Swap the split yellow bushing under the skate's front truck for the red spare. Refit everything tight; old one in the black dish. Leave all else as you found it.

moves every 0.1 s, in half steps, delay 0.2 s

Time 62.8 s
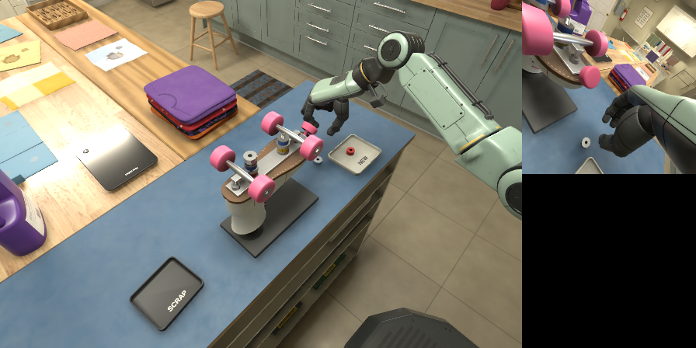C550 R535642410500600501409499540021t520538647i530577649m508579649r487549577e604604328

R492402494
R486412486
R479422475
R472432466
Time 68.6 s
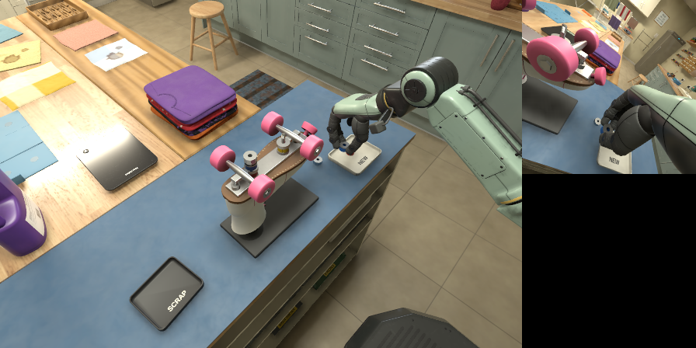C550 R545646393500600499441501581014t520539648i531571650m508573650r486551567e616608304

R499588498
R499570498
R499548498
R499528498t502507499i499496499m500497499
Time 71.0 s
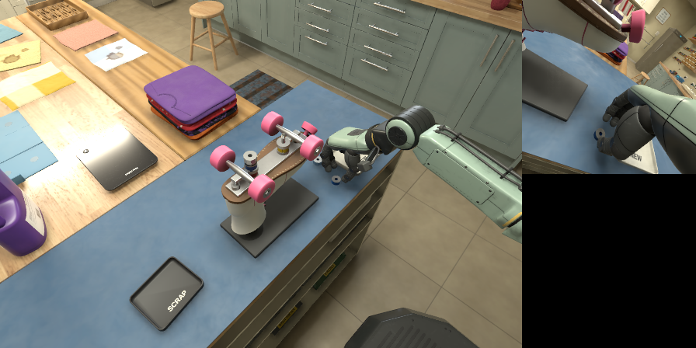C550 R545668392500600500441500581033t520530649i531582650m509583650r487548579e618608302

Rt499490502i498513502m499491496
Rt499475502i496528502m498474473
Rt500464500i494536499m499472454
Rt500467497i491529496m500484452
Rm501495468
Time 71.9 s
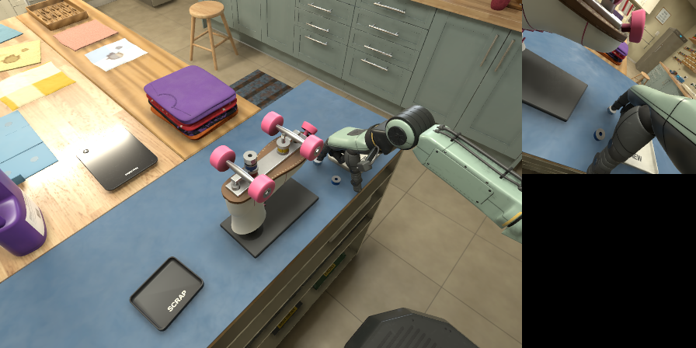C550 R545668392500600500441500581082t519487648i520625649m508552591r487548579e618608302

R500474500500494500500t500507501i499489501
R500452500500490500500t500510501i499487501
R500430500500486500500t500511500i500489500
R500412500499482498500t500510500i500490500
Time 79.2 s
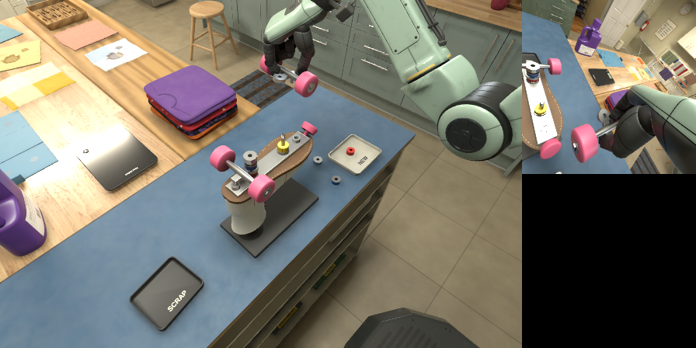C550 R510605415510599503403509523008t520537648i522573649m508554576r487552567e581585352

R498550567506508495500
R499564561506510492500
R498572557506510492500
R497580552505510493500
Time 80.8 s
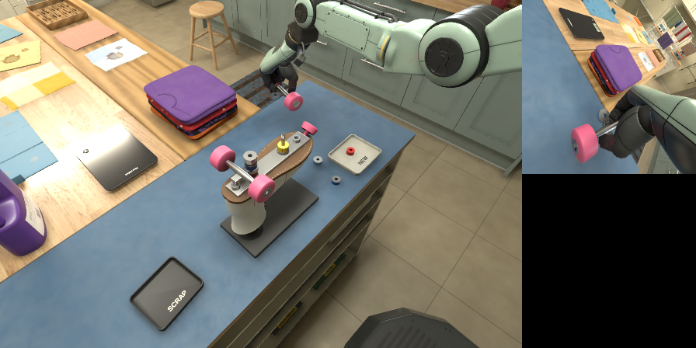C550 R510644449525597507411520541008t520537648i522573649m508554576r487552567e573568367

R500532500e500536500
R500544500e500542500
R498548501e498538501
R498546501e498540501
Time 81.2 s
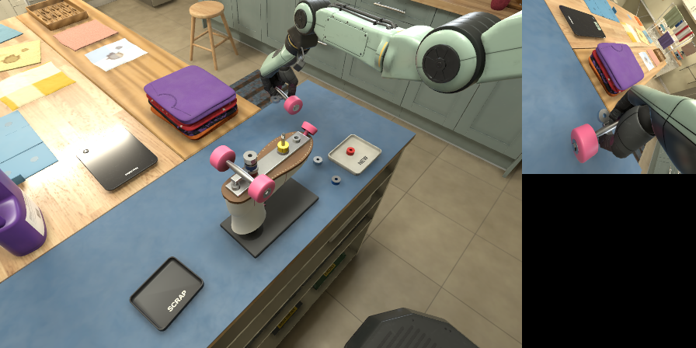C550 R510650449525597507411520541008t520537648i522573649m508554576r487552567e573574367

R500542500e500544500
R502540499e502544499
R502538499e502542499
R500538500e500540500
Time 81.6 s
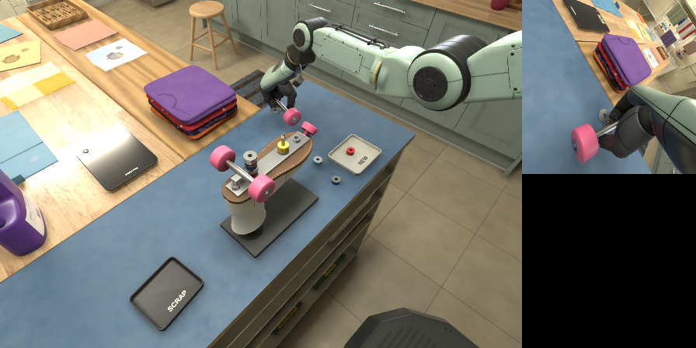C550 R510661449525597507411520541008t520537648i522573649m508554576r487552567e573583368

R500538500e500542500
R500534500e500544497
R500522500e502542496
R500508500
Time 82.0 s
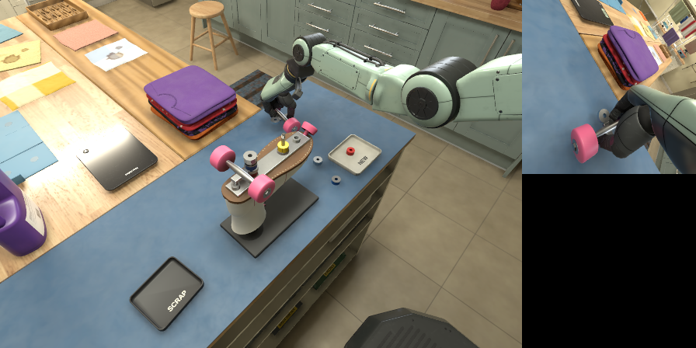C550 R510669449525597507411520541008t520537648i522573649m508554576r487552567e573590368

hold
hold
hold
hold
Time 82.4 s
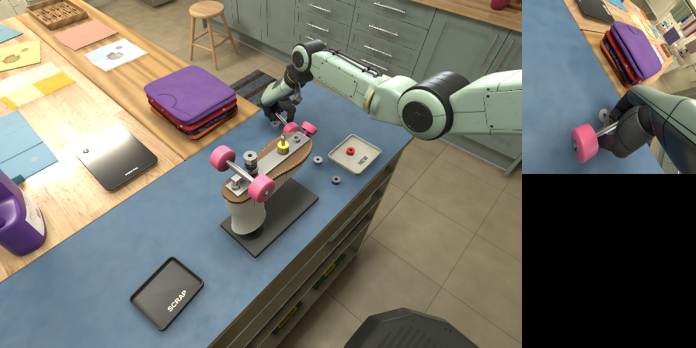C550 R510672449525597507411520541008t520537648i522573649m508554576r487552567e573595367

R499506498
R499514498t501510497i501489496
R500512500t500503499i500496499
R500506500t500499500i500501500
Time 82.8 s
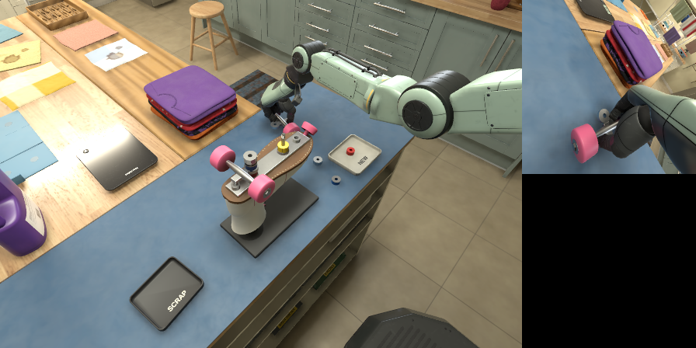C550 R510673449525597507411520541008t520537648i521574649m508554576r487552567e573594368

R502502499
R502500499t500499500i500501500
R500498500t500499500
R500496500t500497500i500502500
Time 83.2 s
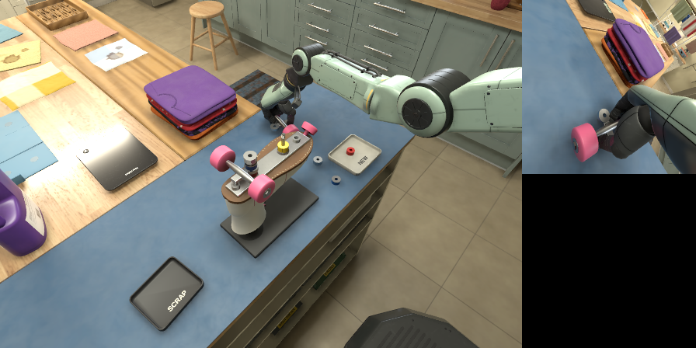C550 R510674449525597507411520541010t520535648i521576649m508554576r487552567e573594368

Rt500492500i499508500m500498503r500498504
Rt500492501i499511500m500499506r500497507
Rt499494501i498511500m500498510r500497509
Ri499505500m500499509r500498507
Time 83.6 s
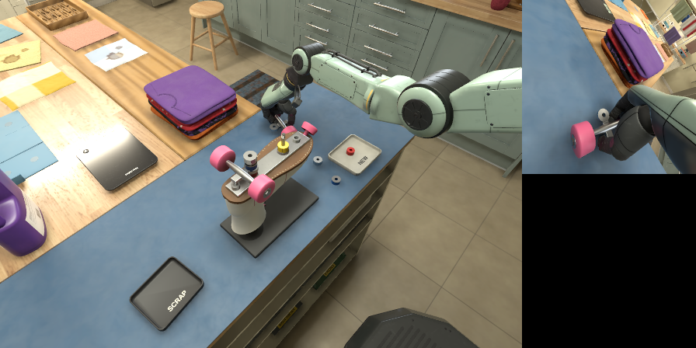C550 R510674449525597507411520541020t520529648i520584650m508552579r487550571e573594368

Rt500498500m500500507r500499505
R496498498t500498500r500500503
R495496497m499501503r500500502
R495488497
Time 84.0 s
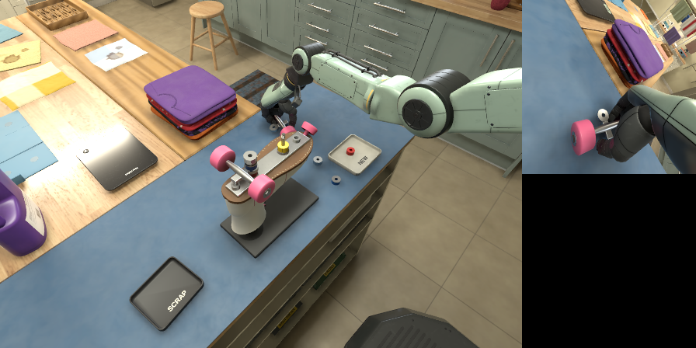C550 R510673449525597507411520541026t520526648i519589650m508552588r487548578e572594368

R497480497r500500501
R500474500
R500472500
R500482500
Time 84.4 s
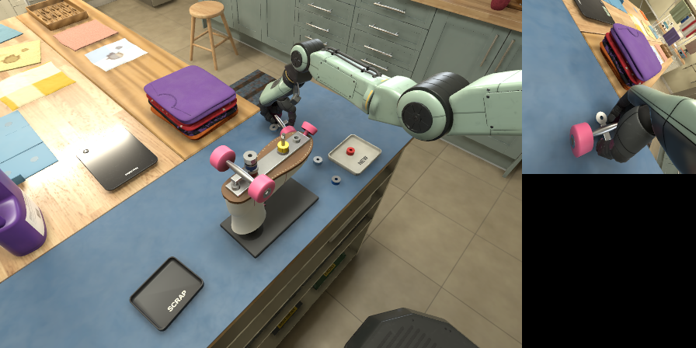C550 R509669449525597507411520542027t519525649i519589650m508552590r487548580e573596367

hold
hold
hold
hold
R500492500e500492500
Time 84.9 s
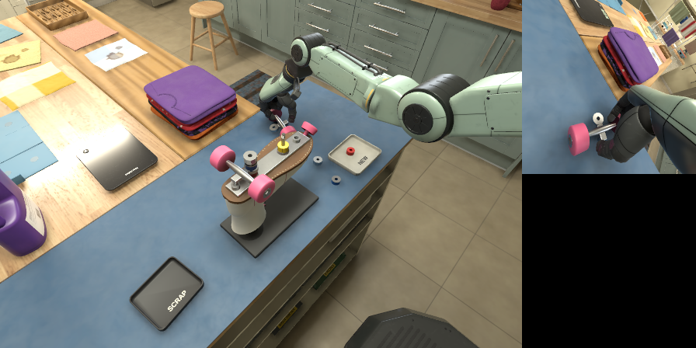C550 R509667449525597507411520541027t519525649i519589650m508552590r487548580e573596367

R500478500e500480500
R500462500e500468500
R502452499e502462499
R502452499e502460499
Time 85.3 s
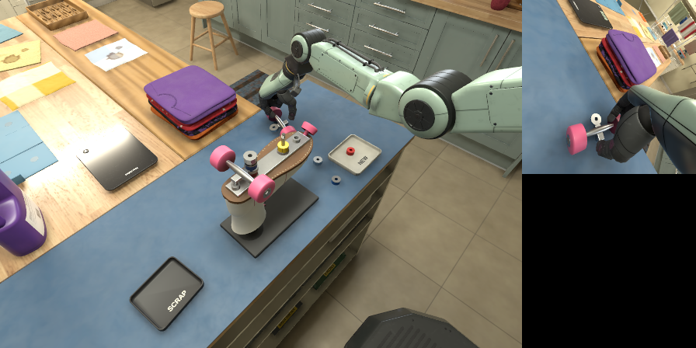C550 R509662449525597507411520541027t519525649i519589650m508552590r487548580e573592366

R500456500e500460500
R500462500e500460500
R500462500e500460500
R500462500e500460500
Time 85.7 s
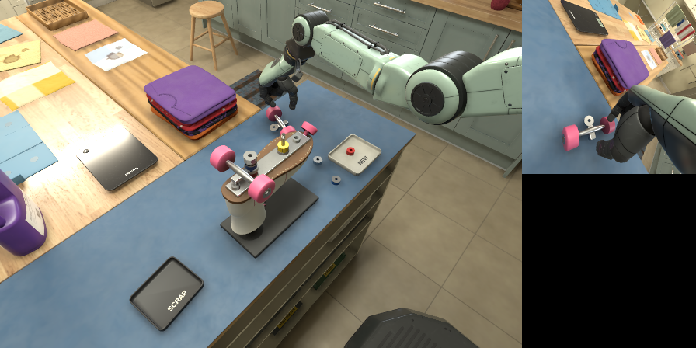C550 R509652449525597507411520542027t519525649i519589650m508552590r487548580e573583366

R500462500e500460500
R500462500e500460500
R500464500e500460500
R500472500e500460500
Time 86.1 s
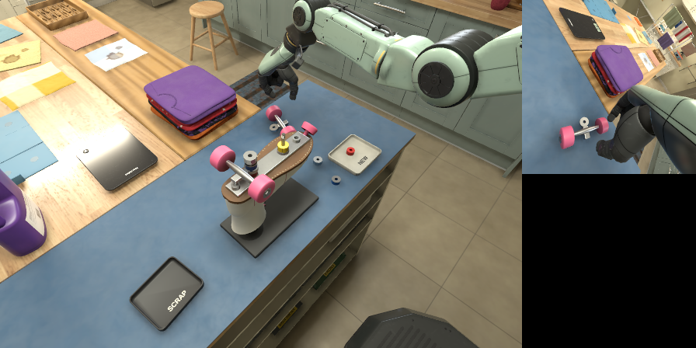C550 R509645449525597507411520541027t519525649i519589650m508552590r487548580e573576366

R500486500e500472500
hold
hold
hold
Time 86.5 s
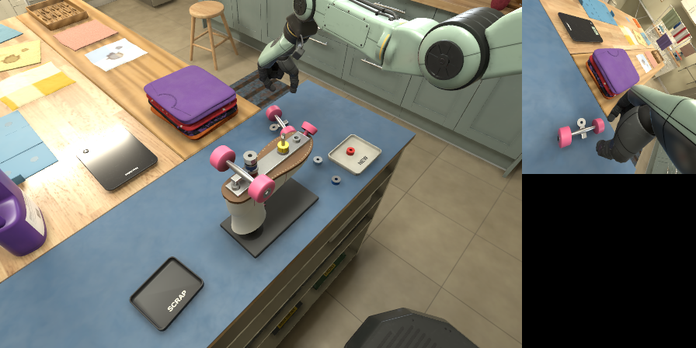C550 R509640449525597507411520541027t519525649i519589650m508552590r487548580e573568367

hold
R500486484
R500472469500502503500t500504500i500497500
R500464456499502506500t500505500i500496500
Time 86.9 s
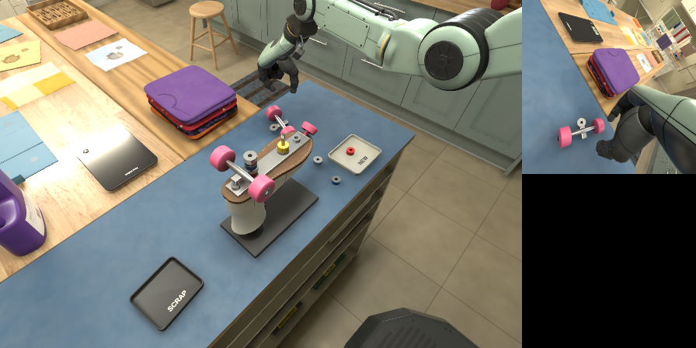C550 R509639448525597507411520542027t519525649i519589650m508552590r487548580e573568367

R500458450498502504500
R499454446497502505500i500496500
R498448439497502505500t500501500i500496500
R499442430497504505500i500499500
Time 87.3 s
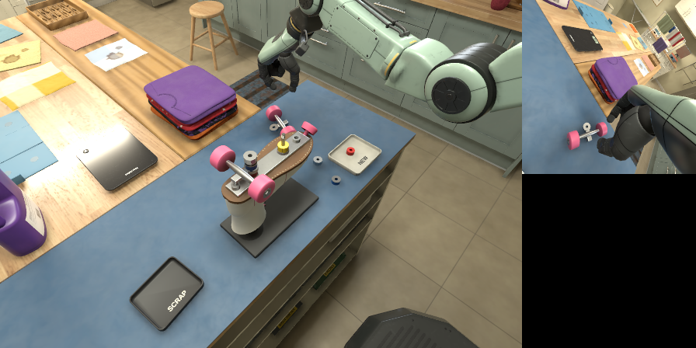C550 R509630437521598506411516543020t520529649i520586650m508552590r487548580e577580357

R498436423496504508500t501507499i501494499m500500498r500500498
R499432420496504508500t500501500i500498500m500501500r499500500
R499432418495504507500t500504499i500495499m500500499r500500499
R499434418495504507500t499497501i499502501m500500501r500500501
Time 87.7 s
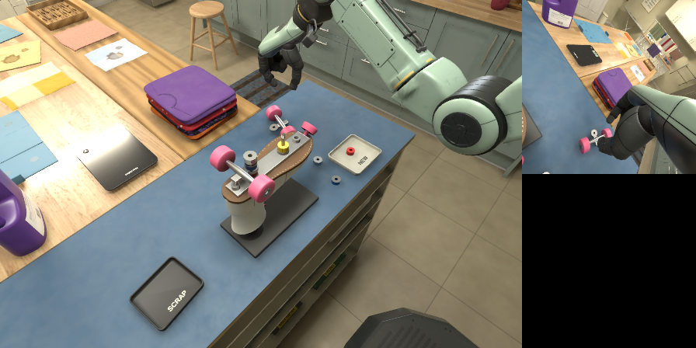C550 R508616421515599505411511545014t520533648i521581649m508552588r487548579e580588347

R498440416495504509500i499501501
R496452414495504509500
R497482409495502507500t500499500
R499508405495502507500
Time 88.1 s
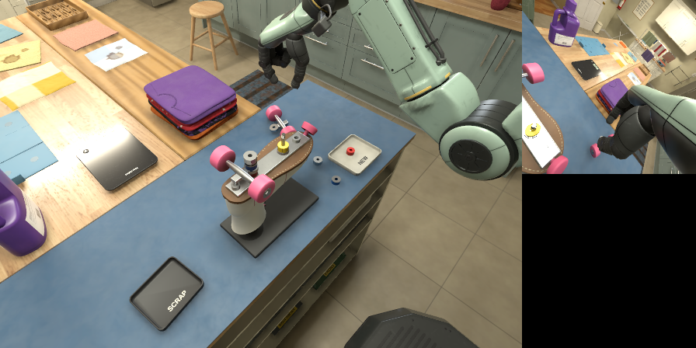C550 R508604404508600503412506547018t519530649i520583650m508552589r487548579e581592341

R498524408496504508500
R499528415498504507500
R499524433497502505500
R498518454
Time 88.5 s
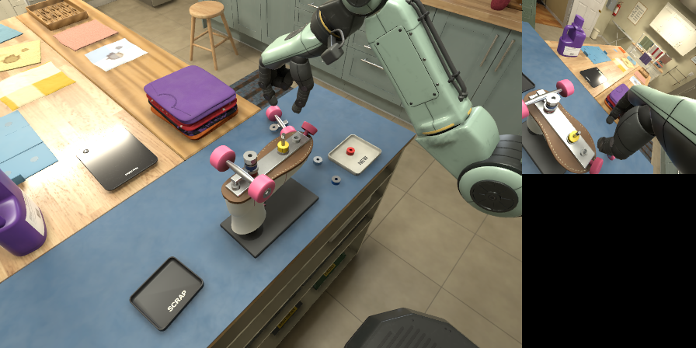C550 R507607382502600501413501550018t519530649i520583651m508552589r487548580e588600326

R499510477498500501500
hold
hold
hold
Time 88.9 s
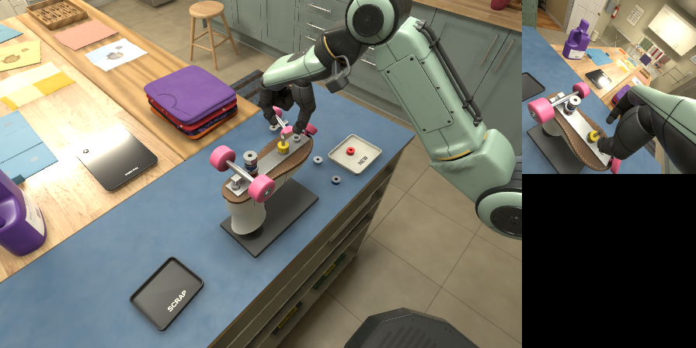C550 R507609375500600501414500550018t519530649i520583651m508552589r487548580e591602322

hold
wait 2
R497516500
R496534498
R499544498
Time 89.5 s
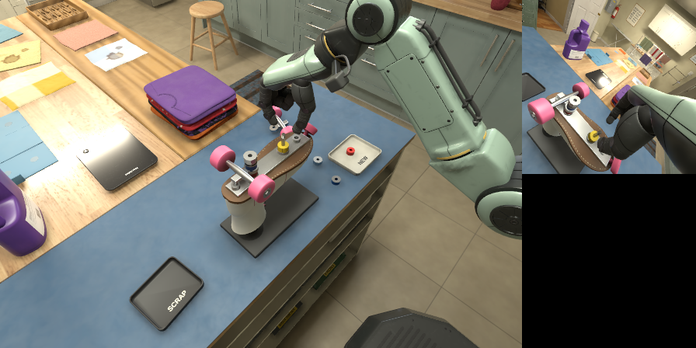C550 R507609375500600500413500550018t519530649i520583651m508552589r487548580e591602321

R500548497
R500544497
R500536500t500502500i501496500
R500520500t500506500i501493500
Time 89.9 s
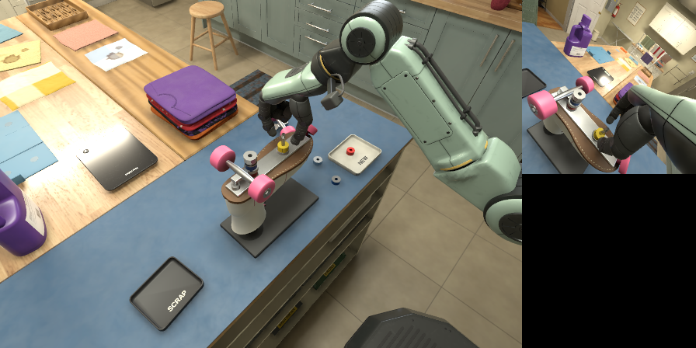C550 R506619375500600500413500550018t519530649i520583651m508552589r487548580e595604318

R500508500i501493500
R500502500t500505500i501493500
Rt500504500i501493500
Rt500501500i500495500
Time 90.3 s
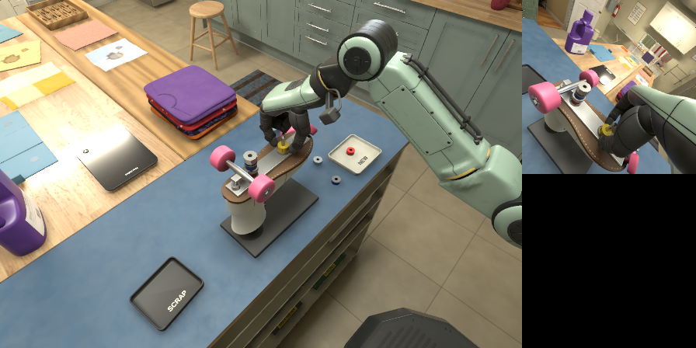C550 R506623375500600500413500550010t520535649i521576651m508552589r487548580e596604317

Rt500503499i500495498
Rt501507498i501491497m500500497r500500497
Rt501511497i502489496m500500496r500500496
Rt501510497
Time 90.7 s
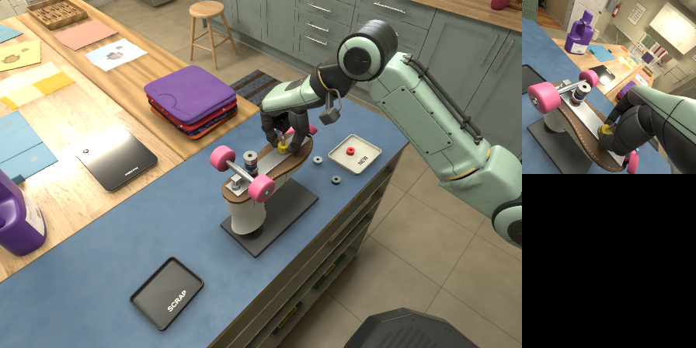C550 R506623375500600500413500550008t520536649i521574651m508552589r487548580e596604317

Rt501511497i502488496m500500496r500500497
R500496500m500500496r500500497
R500484500r500500497
R502468499m500500496r500501497
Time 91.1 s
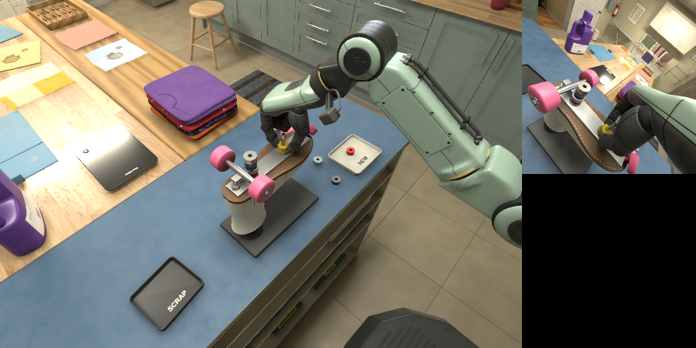C550 R506623375500600500413500550006t520537648i521574650m508552585r487548575e596604317

R502444499r500501497
R499424498m500500496r500501497
R496416495500498500500
R487420487499494498500m500501497r500501497
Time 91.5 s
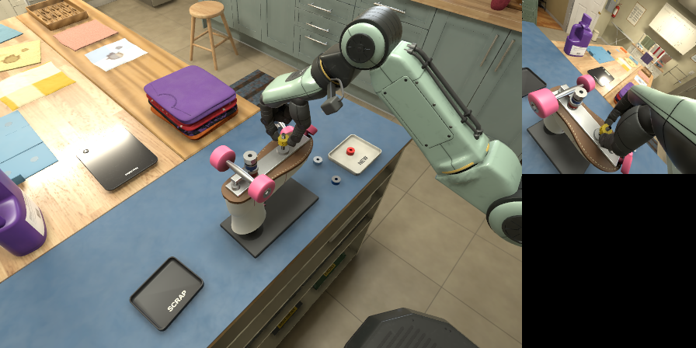C550 R506614375500600500414500550006t520537648i521574650m508553580r487549571e592603321

R460454465499492498500
R437494443500492500500
R425514429500492500500t501510498m500501499r500501499
R423516426500492500500
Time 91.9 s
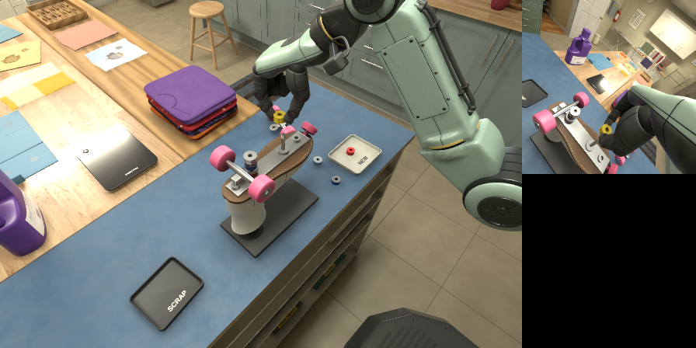C550 R502601371500600500412500547007t520537648i521574650m508553577r486550568e585599324

R424516428500492500500
R425516429498492501500
R423516429498492501500
R423518429500492503500
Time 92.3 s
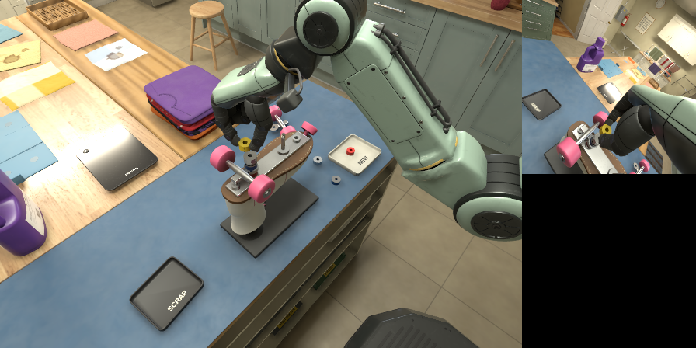C550 R485604355501600500409501542008t520537649i521573650m508554576r486551567e578598319

R424516428500492503500
R424518428500492500500
R424516428500492503500
R425516429500492503500
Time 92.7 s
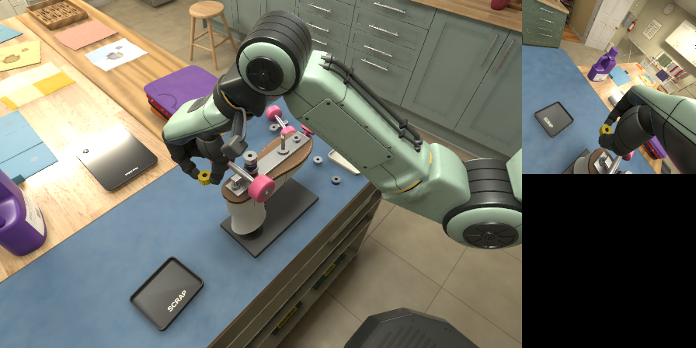C550 R468608339501600500407501536008t520537649i521573650m508554576r486551567e569594314

R429522434500492503500
R434530440500492503500
R450548453500494503500
R466566469500494503500
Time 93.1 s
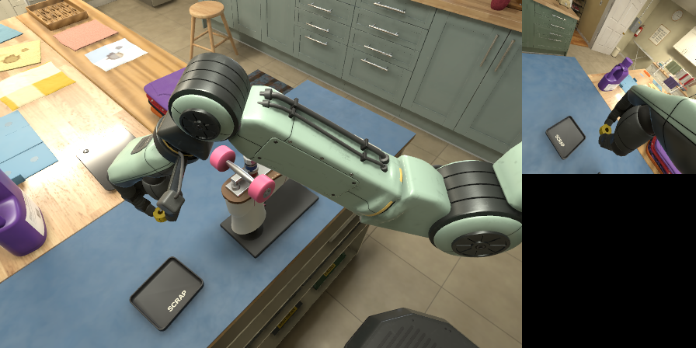C550 R450613322501600500404501529008t520537649i521573650m508554576r486551567e558588307

R483586486498492501500
R496598498498492501500
R503606503500492503500
R503608503500492503500
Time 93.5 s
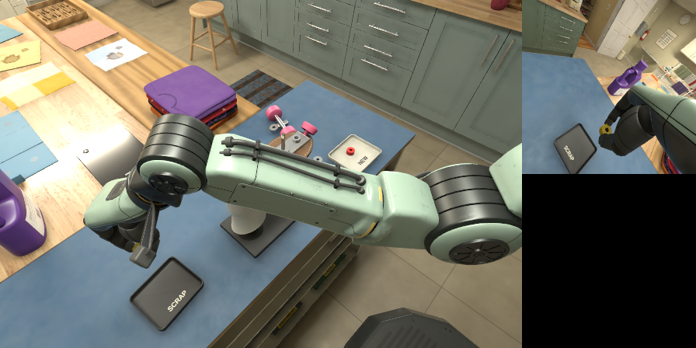C550 R443629315501600500403501524008t520537649i521573650m508554576r486551567e557587306

R501602504500494503500
R501594504500494503500
R503574503
R504550505500496500500
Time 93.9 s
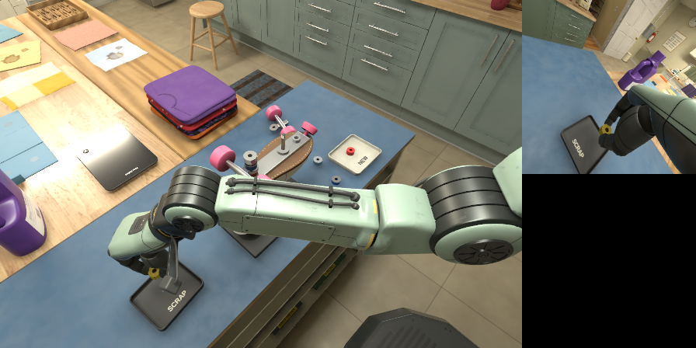C550 R443651315501600500402501518008t520537649i521573650m508554576r486551567e559588306

R503524503
R501506502
R501500502
Rt501511497i501489497
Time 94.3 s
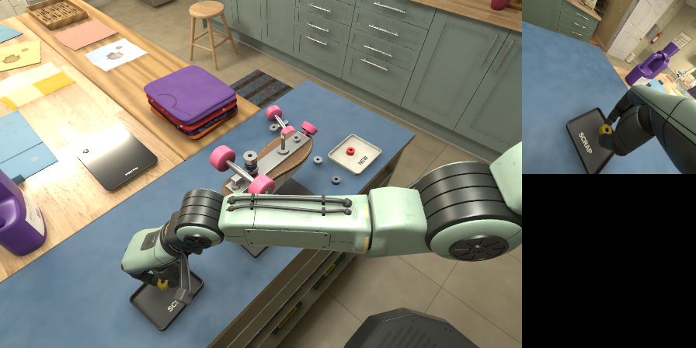C550 R443661316501600500401501516008t520537649i521573650m508554576r486551567e558588307

hold
hold
R500518500
R500538500
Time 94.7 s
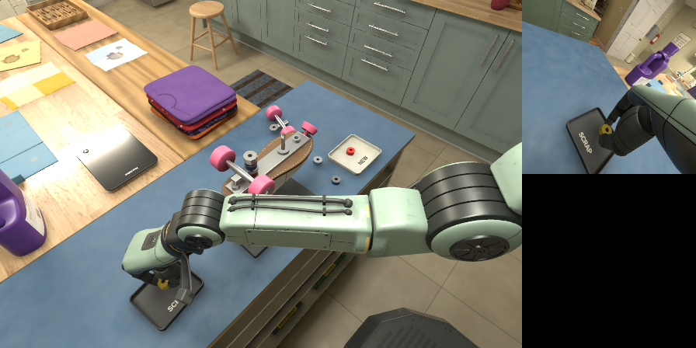C550 R443661316500600500401500516008t520537649i521573650m508554576r486551567e558588307

R500550500
R500552500
R500540500
R501524502t501508498i501491498
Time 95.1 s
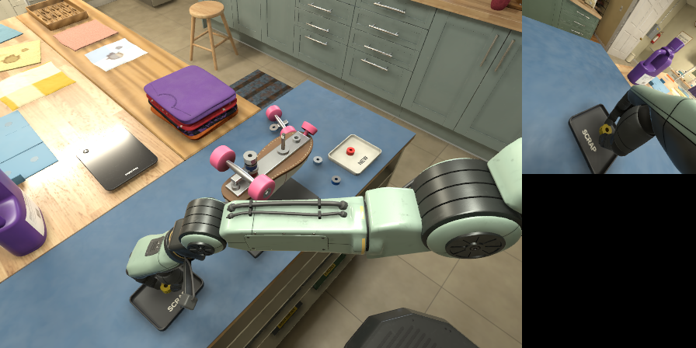C550 R443668316501600500401501516008t520537649i521574650m508554576r486551567e555586307

R501512502t500503499i500497499
R500504500t500499500i500501500
R500502500
Rt500499500i500501500
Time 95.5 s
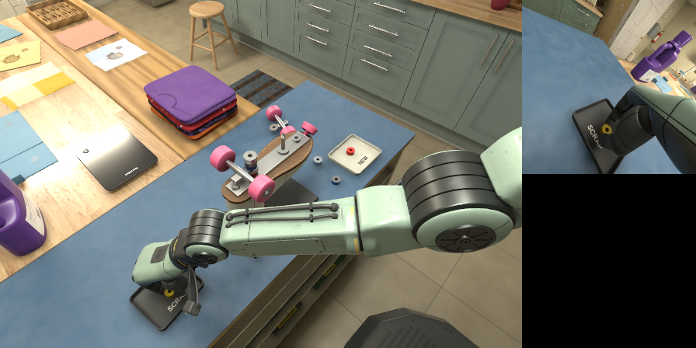C550 R443674316500600500401500516009t520536649i521574650m508554576r486551567e552583307

Ri500501500
Rt500497500i499504500
Rt500494500i498509500m500498503r500499504
Rt500493500i498510500m500499504r500497507
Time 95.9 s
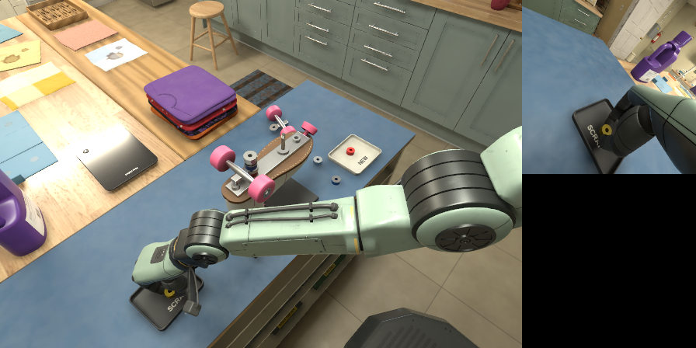C550 R443674316500600500401500516011t519535649i521575650m508554576r486551567e552583307

Rt500497500i499509500m500499509r500498509
R500498500i499506499m500501506r500499507
R500484500t500501500m500500504r500500505
R503466500t500501500i500498500m500500503r500500503
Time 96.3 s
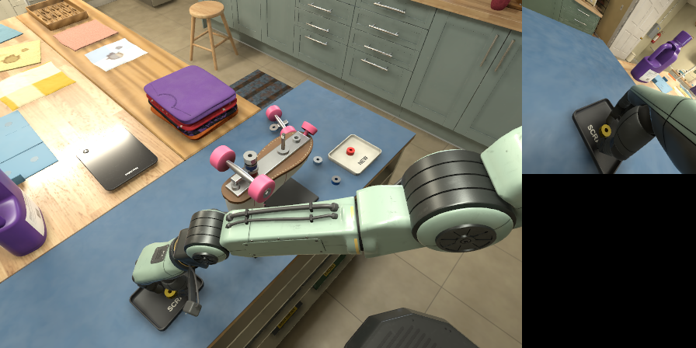C550 R443674316500600500401500516020t519529649i520584650m508553580r487549574e552583307

R517460499i500496501m500500503
R534462497r500500501
R551468496500498500500m500500503
R567478496500496500500i500498500
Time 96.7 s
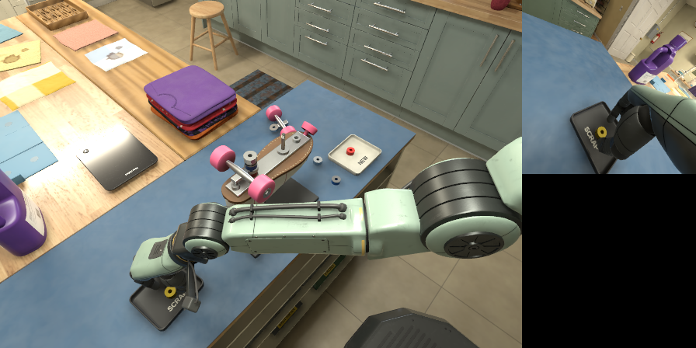C550 R446668316500600500401500516020t519530649i520585650m508553586r487549579e561590306

R576488497500496500500m500500502
R587490495499496498500
R597488494499494498500m500500501
R601486493
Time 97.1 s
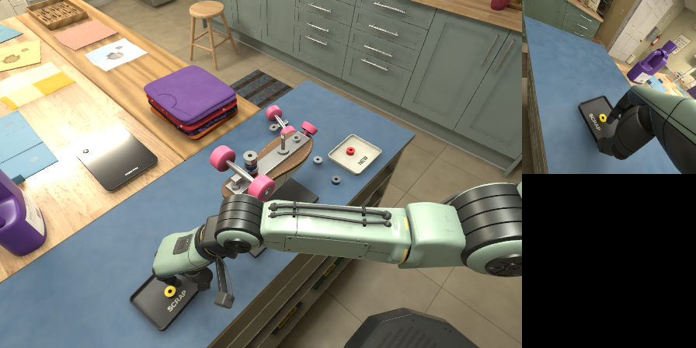C550 R461663315499600500401499513019t519530649i520583650m508553589r487549579e580600305

R604486494499496498500
R606486492500494497500
R606486492500494497500
R604486494499494498500
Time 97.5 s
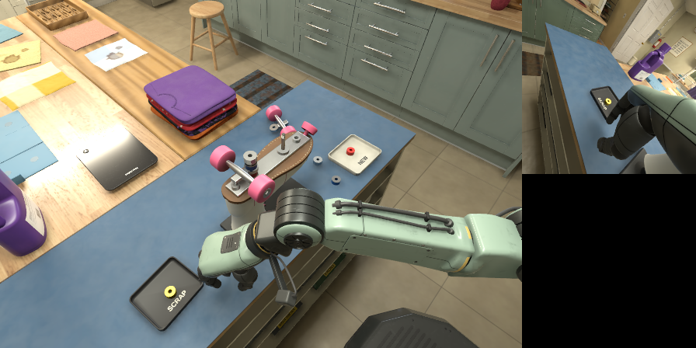C550 R483659313499600500400499510018t519530649i520582650m508552589r487549579e602607303

R604486496499494498500
R600488505
R597490516500496497500
R589494532500494497500
